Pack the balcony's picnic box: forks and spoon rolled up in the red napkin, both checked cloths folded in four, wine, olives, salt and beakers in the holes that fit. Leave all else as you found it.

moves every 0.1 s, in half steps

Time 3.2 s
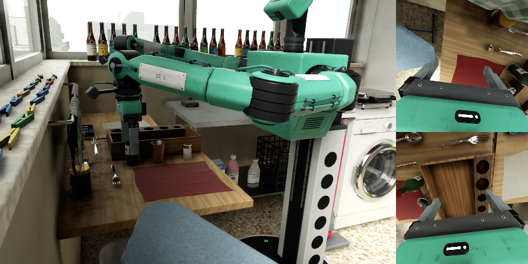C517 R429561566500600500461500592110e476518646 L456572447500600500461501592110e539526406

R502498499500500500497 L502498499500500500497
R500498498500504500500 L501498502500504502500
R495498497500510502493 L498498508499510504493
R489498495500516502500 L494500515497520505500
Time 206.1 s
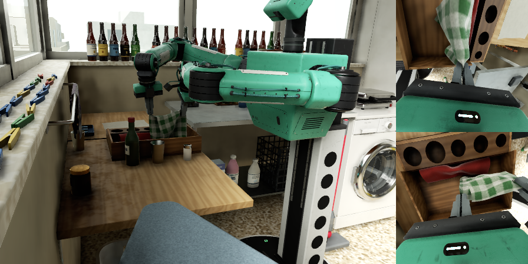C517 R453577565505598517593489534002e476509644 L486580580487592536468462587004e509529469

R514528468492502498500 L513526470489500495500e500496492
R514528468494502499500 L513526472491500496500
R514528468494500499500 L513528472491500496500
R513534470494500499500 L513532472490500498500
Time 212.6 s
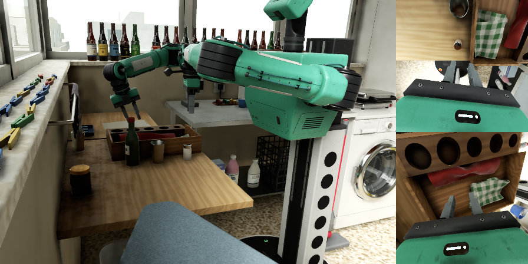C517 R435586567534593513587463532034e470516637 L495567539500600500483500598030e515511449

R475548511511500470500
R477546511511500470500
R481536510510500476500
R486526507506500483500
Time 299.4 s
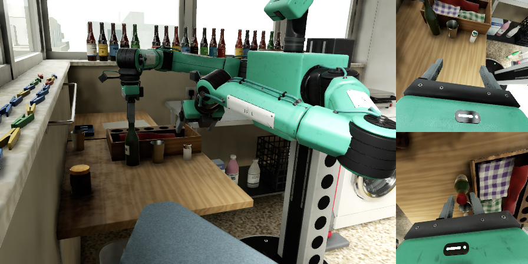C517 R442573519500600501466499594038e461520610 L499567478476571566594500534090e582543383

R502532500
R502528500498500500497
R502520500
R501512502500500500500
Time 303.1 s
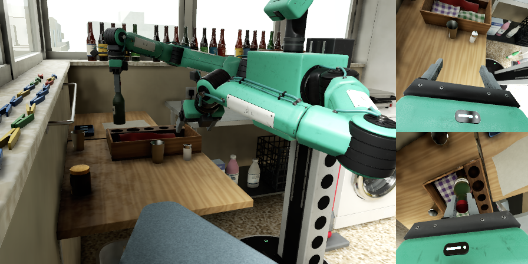C517 R417555573500600500487500599023e474517643 L498567479476571566594500534090e582543383

R476508560500510500500
R483510547
R485518538500504500500
R489524530
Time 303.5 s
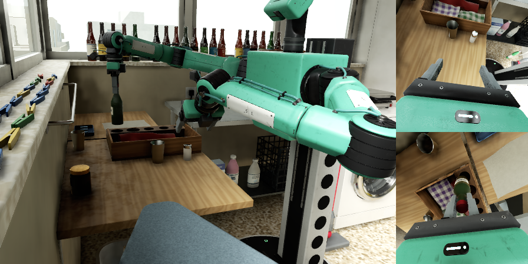C517 R413558582500600500491500600023e477519648 L498567479476571566594500534090e582543383

R495526519
R500518510
R501508502
hold
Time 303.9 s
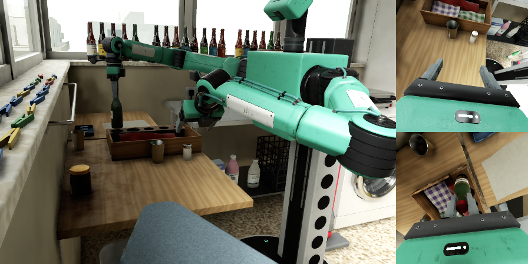C517 R412563585500600500491500600023e477521650 L498567479476571566594500534090e582543383

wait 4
R505492497
hold
hold
hold
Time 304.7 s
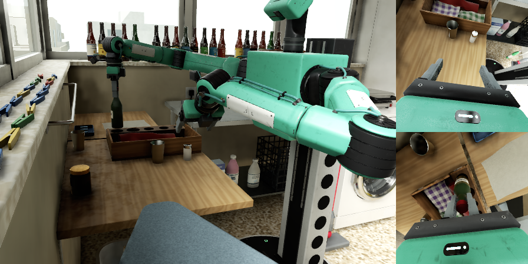C517 R412562584500600500491500600023e477521650 L498567479476571566594500534090e582543383

R500504500
R500512502
R500516502
R500512502
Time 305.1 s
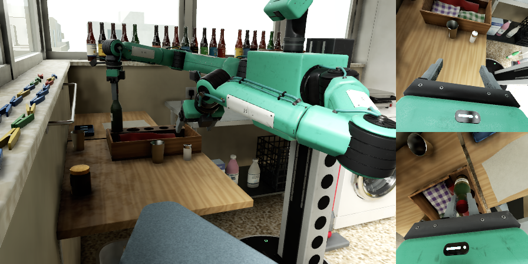C517 R411566584500600500491500600023e477522650 L498567479476571566594500534090e582543383

hold
R502498499
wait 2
R504498501
R504502501
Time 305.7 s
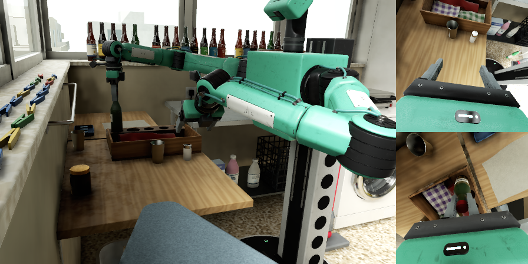C517 R411567584500600500491500600023e477523650 L498567479476571566594500534090e582543383

R504508501
R502512499
R502516499
R502520499e499502498
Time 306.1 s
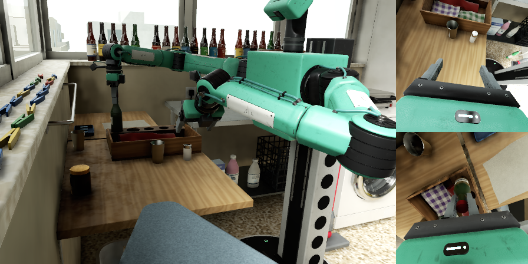C517 R411570584500600500491500600023e477524650 L498567479476571566594500534090e582543383

R504522501
R504520501
R502516500
R502520500
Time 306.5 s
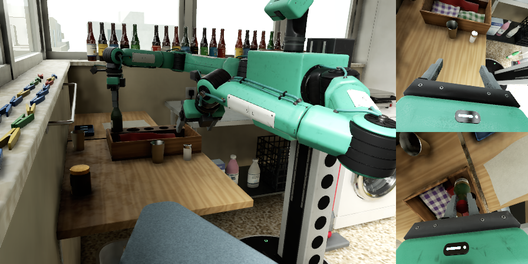C517 R411573584500600500491500600023e477524650 L499567478476571566594500534090e582543383

R502522500500500500500
R501526502
hold
R501526502
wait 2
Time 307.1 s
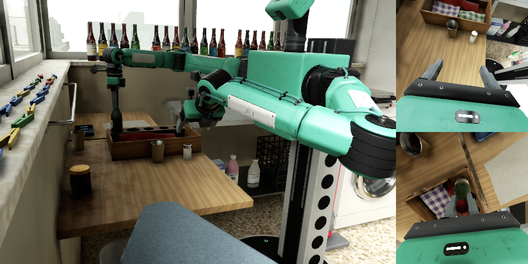C517 R411573584499600500491500600023e477524650 L499567478476571566594500534090e582543383

R501512502
R501498502
R501496502
hold
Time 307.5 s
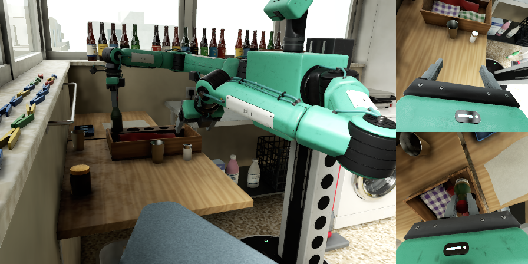C517 R411573584500600500491500600023e477525650 L498567478476571566594500534090e582544383

hold
hold
R504496501
hold
R502498499500500500518
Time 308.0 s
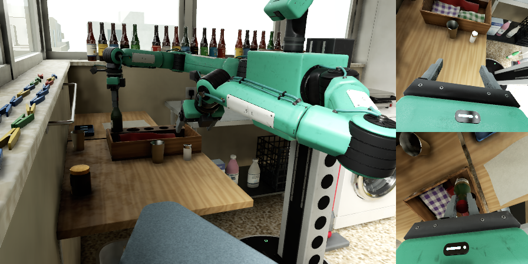C517 R411573585500600500491500600023e478524651 L498567478476571566594500534090e582543383

R502496499
hold
hold
R502498499
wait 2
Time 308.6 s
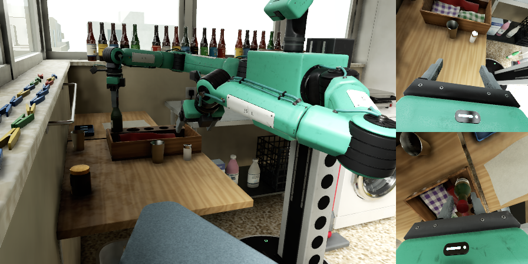C517 R411573584500600500491500600041e477524650 L498567479476571566594500534090e582543383

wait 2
R502490500
R502478500500500500503
R504464499
R504454499502500500504
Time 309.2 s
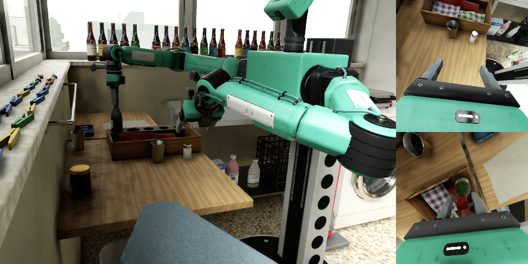C517 R411569584500600500491500600044e477523650 L498567479476571566594500534090e582543383

R508446494
R511444486500500500503
R518458475499496504500
R527478465498492508504
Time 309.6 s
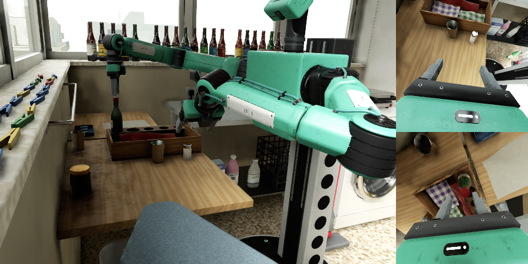C517 R413559582499600500490500600050e477520649 L498567479476571566594500534090e582543383

R537490447498490510500e499490496
R546492433497488512503
R554494416499486514500
R556496408499486514504
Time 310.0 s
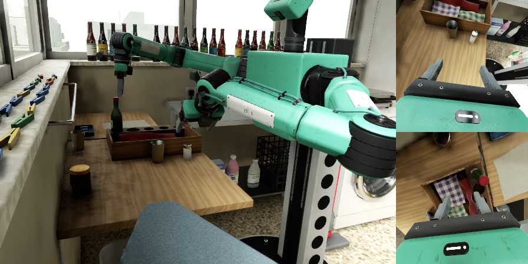C517 R420558571492600498483500599057e476518647 L499567479476571566594500534090e582543383

R553498405497488512500
R546498408497488512503
R539500411495488511500e475490449
R531502411495490511504e474486443
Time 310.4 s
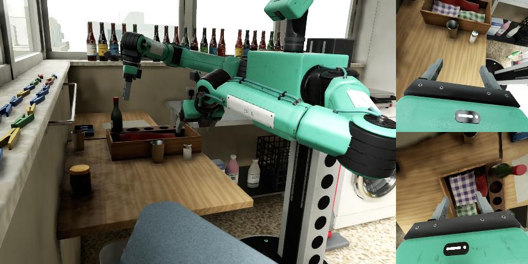C517 R431558549482598495473500596064e471517639 L498567478476571566594500534090e582543383

R523506409496492509500
R520512404496492509503
R514518403496492509500
R510520402496492509504
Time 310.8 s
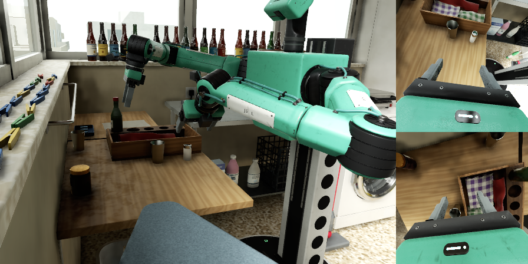C517 R435561529476597492467500595071e466516625 L499567478476571566594500534090e582543383

R507520401496492509500
R502524402496492509503
R499526405496492509500
R497526409495492511504
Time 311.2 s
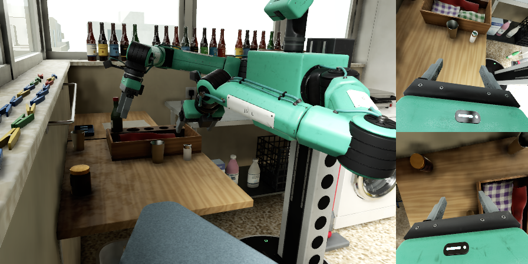C517 R436566508470595488462500593078e461518608 L499567478476571566594500534090e582543383

R494526412495492511500
R492526418496492509503
R489526424496494509500
R486528429496494509500
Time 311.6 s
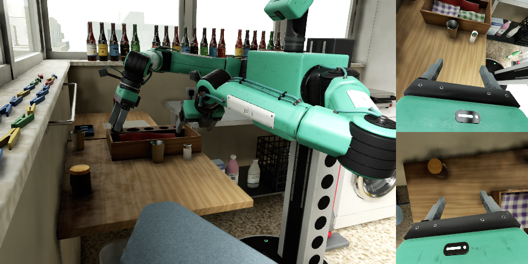C517 R434572490464592484457500590085e460521593 L499567478476571566594500534090e582543383

R485528433494492509500
R480528436494492507500
R477532439496494507500
R473534440496494507503
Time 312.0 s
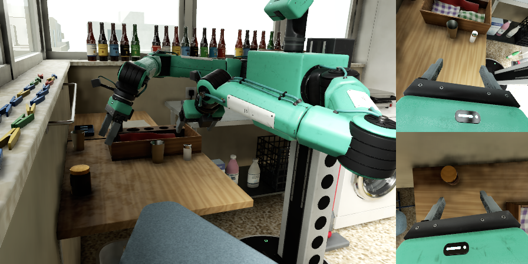C517 R429579476461590479453500588085e461525580 L499567478476571566594500534090e582543383

R468536441496494507500
R467536447496494507500
R473530459497496505500
R480522473497496503500
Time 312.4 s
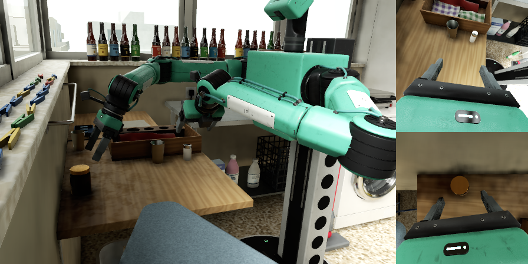C517 R423586465458587476449499586088e462530570 L499567478476571566594500534090e582543383

R489508487497498503500
R496500499
hold
hold
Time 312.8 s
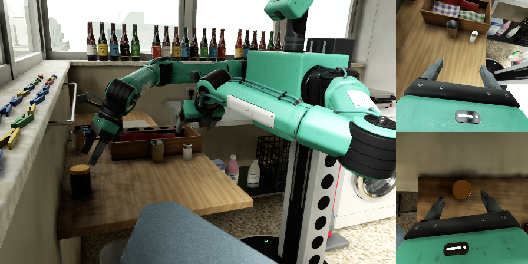C517 R421588463457586475449499586088e463531568 L499567478476571566594500534090e582543383

hold
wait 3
R499498506
hold
hold
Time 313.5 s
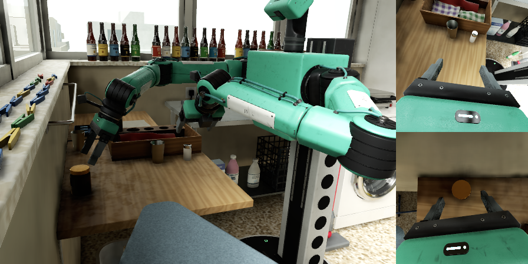C517 R421588463457587475448499586088e463531568 L499567478476571566594500534090e582543383

hold
R496512499500500500497
R489528495500500500492
R482544490
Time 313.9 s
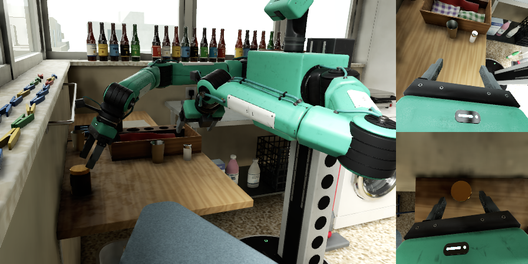C517 R419592462457587475448499586080e463533567 L499567478476571566594500534090e582543383

R476550488500500500496
R478548489
R481540492
R485530492
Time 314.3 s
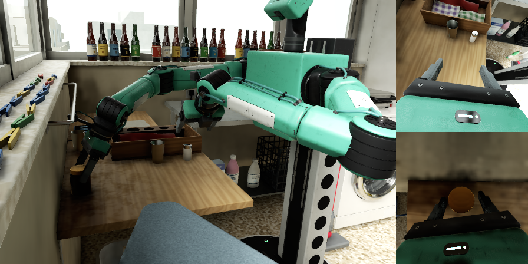C517 R415601459457587475448499586076e465539562 L499567478476571566594500534090e582543383

R489526495498500500496
R493518496
R494510501
hold
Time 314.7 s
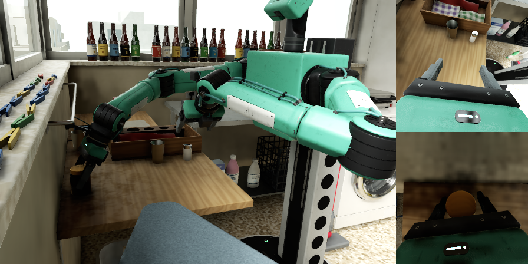C517 R413605458457587474448500586072e466541560 L499567478476571566594500534090e582543383

hold
R501498502500500500460
R501498502500500500460
R501498502500500500460
R501498502500500500490
R501498502500500500490
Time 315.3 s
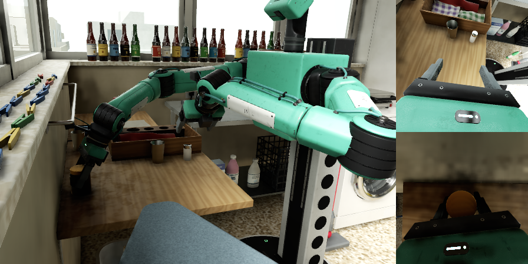C517 R413605458457587474448500586056e466541560 L499567478476571566594500534090e582543383

R501498502500500500490
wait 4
R501494502
R501490502
R501480502
R505468505
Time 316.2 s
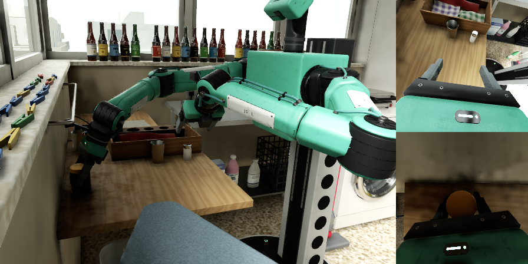C517 R413603458457587475448500586056e466541560 L499567478476571566594500534090e582543383

R514456509
R523446516
R533440524
R540438532
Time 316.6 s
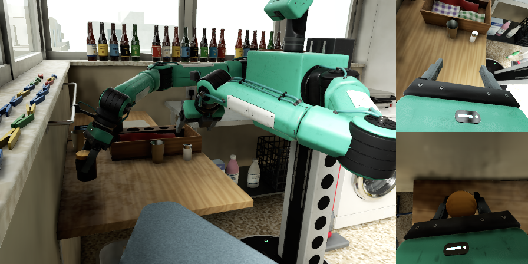C517 R418593461457587475448500586056e464535565 L499567478476571566594500534090e582543383

R541442542500504500500
R541448553500506500500
R541452569500508500500
R540454583500508500500
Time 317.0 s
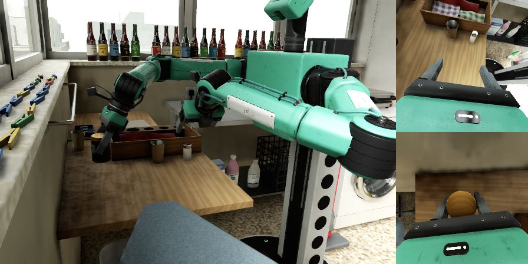C517 R427582473456586476452500588056e461528577 L499567478476571566594500534090e582543383

R538462595500508500500 L501498504500500500500
R535472596500508500500
R531484597500508500500 L501498502
R527490597500508500500
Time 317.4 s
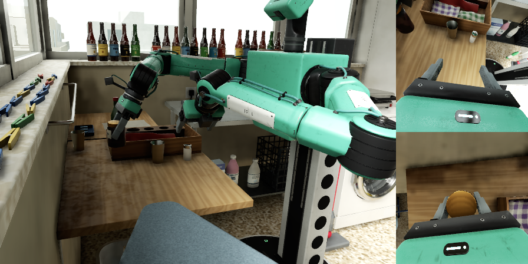C517 R433578493454586478457500590056e460524595 L499567478476571567594500534090e582543383

R524494600500510500500
R521496603500510500500
R518496607502508499500
R516496608502508499500e521496595
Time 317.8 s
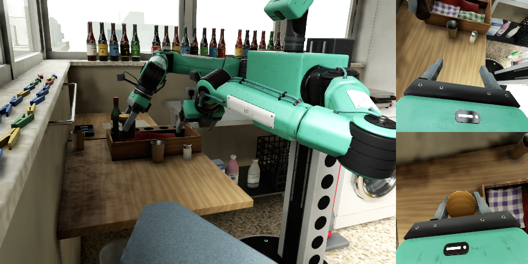C517 R438577514453587481463500593056e462523614 L499567478476571567594500534090e582543383

R514496610500508500500e527498595
R510498609500510500500e532502594
R504498606500510500500e536504593
R499498602500508500500
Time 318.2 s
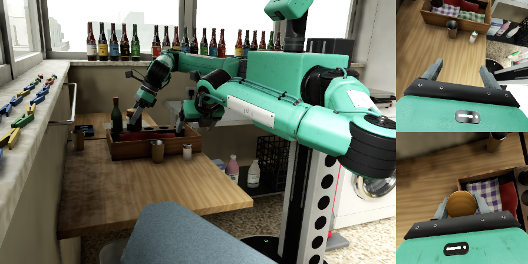C517 R439577536452586484469500595056e469523635 L499567478476571567594500534090e582543383

R494498597502508500500
R490500596502508500500
R488502596500508500500
R486502597500506500500
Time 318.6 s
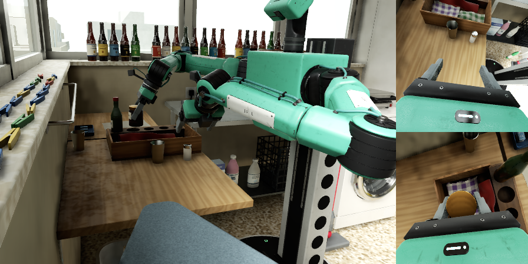C517 R436577556451586487474500597056e479525652 L498567478476571567594500534090e582543383

R484504597500506500500
R482506594502506500500
R482510586502508500500
R482510578500508500500
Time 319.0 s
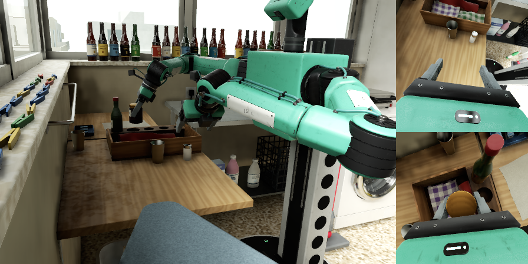C517 R432580574451586489478500598056e491528666 L499567479476571566594500534090e582543383

R483510566500506500500e537504533
R483510554500504500500e529498523
R486514544
R485520540
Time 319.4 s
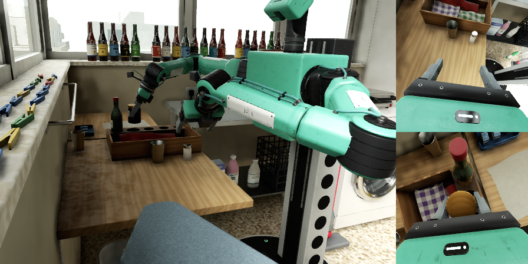C517 R428583585451587490481500598056e498529673 L498567479476571566594500534090e582544383

R485524531
R486526525
R490522516
R494514509
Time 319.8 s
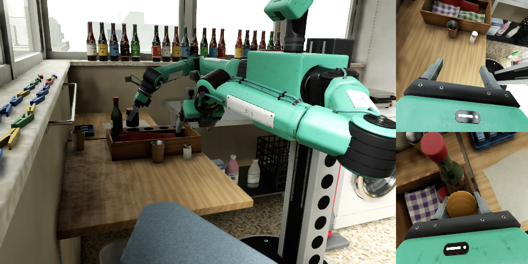C517 R425589590451587490481500598056e501530675 L498567479476571566594500534090e582544383

R499506504
R502500500
hold
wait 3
R503494497
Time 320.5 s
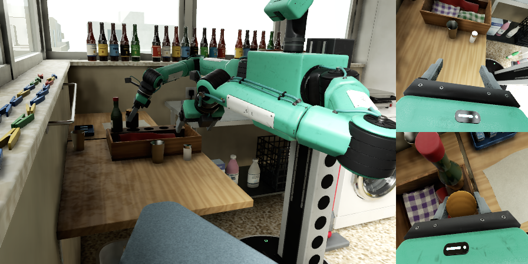C517 R425589590451587490481500598056e501531675 L498567479476571566594500534090e582544383

R503494495
hold
hold
hold
R506504499
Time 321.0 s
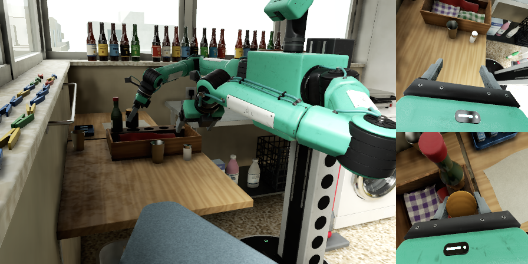C517 R425589590451587490481500598056e500531674 L498567479476571566594500534090e582544383

R509510498
R507514497
R505512497
R504506499
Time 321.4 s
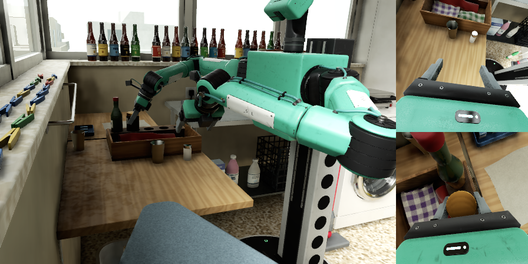C517 R426593590451587490481500598056e500531674 L498567479476571566594500534090e582544383

R504500499
hold
hold
R502498500
R502502500
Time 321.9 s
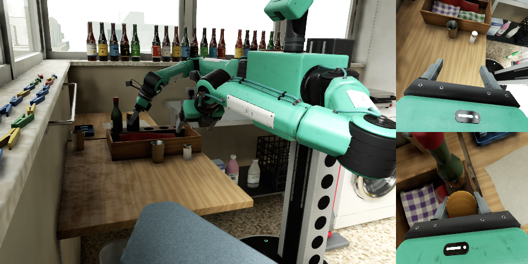C517 R426593590451587490481500598056e500531674 L498567479476571566594500534090e582544383

R502506500
R502508500
R502512499
R504514499
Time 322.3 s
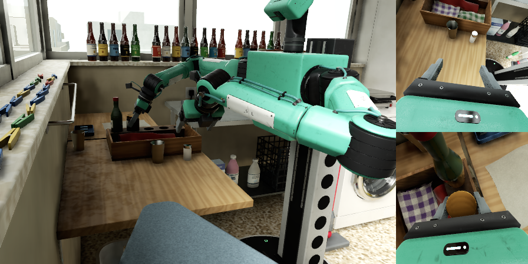C517 R426596590451587490481500598056e500532674 L498567479476571566594500534090e582544383

R504514499
R502512500
R502512500
R502510500
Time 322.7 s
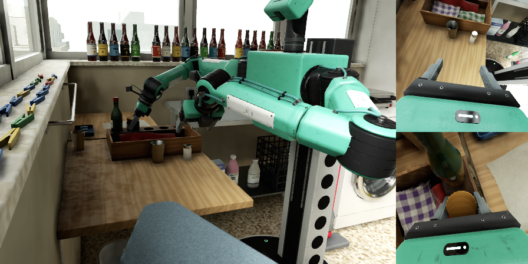C517 R426599590451587490481500598056e499532674 L498567479476571566594500534090e582544383

hold
hold
R502498499500500500517
hold
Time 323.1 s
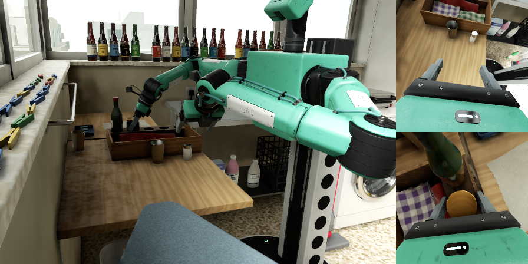C517 R426600590451587490481500598073e499533674 L498567479476571566594500534090e582544383

hold
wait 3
R506490501
R512480503500500500503
R519468505
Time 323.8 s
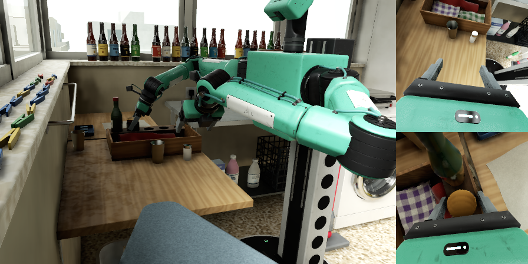C517 R427598590451587490481500598076e500532674 L498567479476571566594500534090e582544383

R526458504
R531444501500500498500
R533436497501500494500
R541442493502500490500
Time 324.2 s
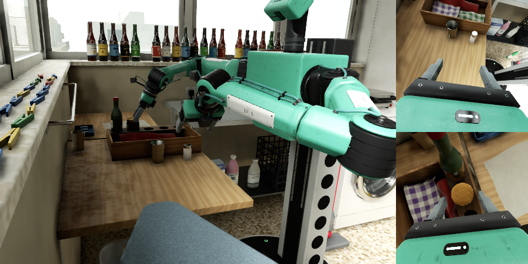C517 R432587590453588491481500598076e503531677 L499567479476571566594500534090e582544383

R546454488503500488495
R559466477504500484500
R575476462504500482496
R584482446505500481500e462480471
